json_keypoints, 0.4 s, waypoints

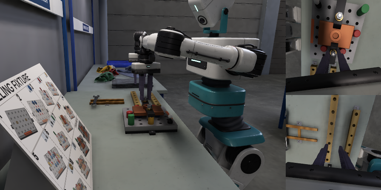R 352 -304 128, 0 0 -100, -100 7 0, 39. L 368 -54 101, 0 1 -100, 97 24 0, 26. Base. Camera 575 950 372, -18 -95 -25, -98 19 2
{"right": {"points": [351.8, -303.8, 247.6, 381.7, -306.1, 127.7, 322.4, -302.1, 127.5]}, "left": {"points": [367.3, -55.3, 220.6, 390.1, -48.8, 100.6, 345.0, -60.0, 100.5]}, "base": [0.0, 0.0, 0.000]}

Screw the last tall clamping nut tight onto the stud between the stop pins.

{"right": {"points": [352.0, -303.7, 247.8, 381.6, -306.0, 127.8, 322.4, -302.0, 127.8]}, "left": {"points": [368.0, -55.0, 220.6, 378.1, -52.7, 100.7, 358.0, -55.7, 100.6]}}
